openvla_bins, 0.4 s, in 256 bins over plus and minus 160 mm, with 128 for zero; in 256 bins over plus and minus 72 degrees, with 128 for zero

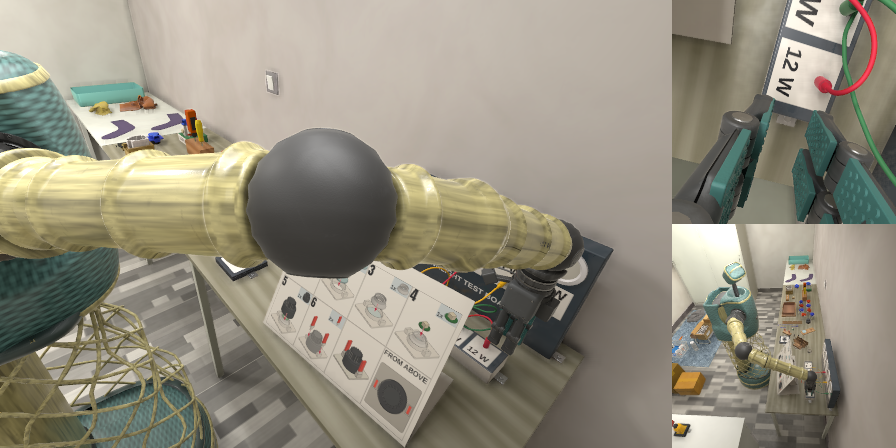R 346 226 708, -5 83 55, 76 -32 56, 26. Base. Camera 685, 4 -85 -53

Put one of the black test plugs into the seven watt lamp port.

126 89 105 127 128 128 60 128 128 128
